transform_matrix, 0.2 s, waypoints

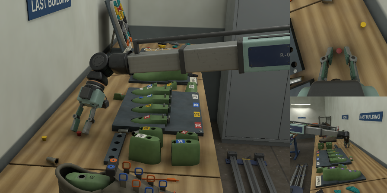R 846 -1 24, 21 59 -78, 94 -34 0, 32. Camera 547 1041 517, 8 -94 -34, -100 -9 2
matrix: 0.267 0.940 0.212 0.846 0.731 -0.340 0.591 -0.001 0.628 -0.003 -0.778 0.024; gripper: 0.032

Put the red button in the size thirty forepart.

matrix: 0.362 0.910 0.201 0.848 0.793 -0.414 0.448 0.002 0.491 -0.003 -0.871 0.044; gripper: 0.034
